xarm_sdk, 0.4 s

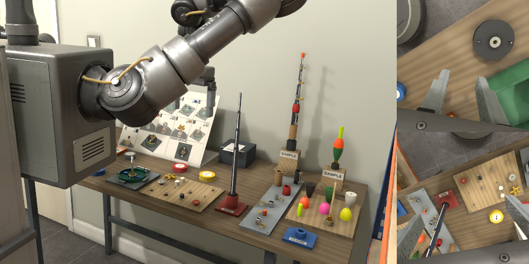R 355 -270 313, -1 0 -100, 26 97 0, 110. L 456 367 153, 0 0 -100, 76 65 0, 36. Camera -528 -666 561, 88 37 -31, 40 -91 4
right.set_servo_cartesian([355.5, -270.5, 313.2, -179.8, -0.3, 164.9])
right.set_gripper_position(850)
left.set_servo_cartesian([456.4, 366.7, 152.6, 179.9, 0.2, 130.9])
left.set_gripper_position(276)

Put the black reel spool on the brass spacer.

right.set_servo_cartesian([355.5, -269.5, 313.5, -179.7, -0.2, 164.9])
left.set_servo_cartesian([460.8, 383.0, 133.1, 179.9, 0.2, 130.9])
